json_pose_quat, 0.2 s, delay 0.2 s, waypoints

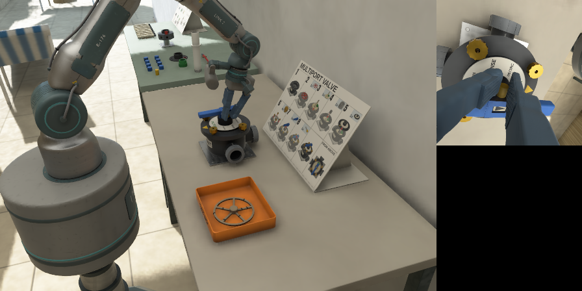R 503 185 157, -26 1 -96, -96 -13 26, 11. Base. Camera 311 -936 749, 12 84 -53, 98 -17 -5
{"arm": {"position": [0.503, 0.185, 0.157], "rotation": [0.085, 0.744, -0.654, -0.102], "gripper": 0.011}, "base": [0.000, 0.000, 0.000]}

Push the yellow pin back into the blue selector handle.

{"arm": {"position": [0.503, 0.184, 0.158], "rotation": [0.086, 0.747, -0.652, -0.100], "gripper": 0.021}, "base": [0.000, 0.000, -0.001]}
